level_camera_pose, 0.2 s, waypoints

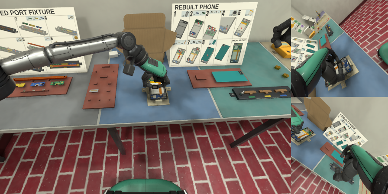R 358 205 294, 0 100 -1, -17 1 98, 24, tips 17 20 106, 16 73 108, 6 44 74, -10 40 66, -21 39 59. L 40 407 358, 0 100 0, -100 0 0, 12, tips 17 -27 107, 18 -65 108, 7 -44 68, -10 -41 61, -21 -40 55. Base. Head 0 45. Camera 495, 0 80 60, 100 0 0
R589551324500600499483501598024t500500500i500500500m500500500r500500500l500500500 L510602339500600500400500500012t500500500i500500500m500500500r500500500l500500500 B500500500 E500500

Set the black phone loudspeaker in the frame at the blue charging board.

Ri500501500m500500499 L509607339500600500400500500009t499498498i500504499m500500501r500501501l500500501 E500499
